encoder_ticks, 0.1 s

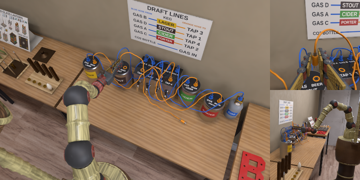R joints -31 23 43 84 -135 67 -21, 779 241 1092, 99 -17 -2, -17 -99 1, 17. Torso joints 249. Base. Camera -8 -294 2242, 46 26 -85, 41 -91 -6
1694,2306,2542,3005,515,2813,1810,17,249,0,0,2048

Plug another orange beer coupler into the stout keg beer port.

1702,2359,2554,2969,496,2831,1836,0,249,0,0,2048
